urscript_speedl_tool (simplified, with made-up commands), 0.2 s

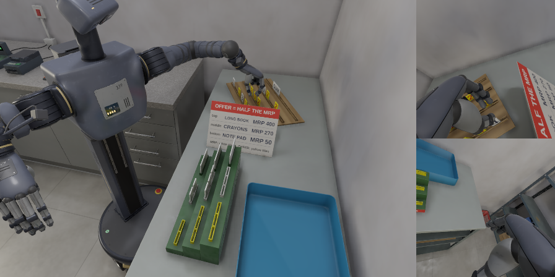R -392 486 333, 0 100 0, 61 0 -79, 96, tips 15 -12 123, 21 106 124, 4 106 125, -13 107 122, -28 104 102. L 199 588 989, 4 99 -16, -99 2 -12, 16, tips 15 -31 125, 24 -62 126, 6 -62 125, -10 -41 66, -21 -39 59. Base. Camera 1641, -1 66 76, 100 1 0

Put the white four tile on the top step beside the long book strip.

right: speedl(in_tool([0.000, 0.000, 0.000, 0.00, 0.00, 0.00]), a=5)
right: rq_move(0)
right: set_thumb([0.000, 0.000, 0.000])
right: set_index([0.000, 0.000, 0.000])
right: set_middle([0.000, 0.000, 0.000])
right: set_ring([0.000, 0.000, 0.000])
right: set_little([0.000, 0.000, 0.000])
left: speedl(in_tool([-0.144, -0.067, 0.154, 0.00, 0.06, -0.14]), a=5)
left: rq_move(213)
left: set_thumb([0.000, 0.000, 0.000])
left: set_index([0.000, 0.000, 0.000])
left: set_middle([0.000, 0.000, 0.000])
left: set_ring([0.000, 0.000, 0.000])
left: set_little([0.000, 0.000, 0.000])
set_base([0.000, 0.000, 0.00])
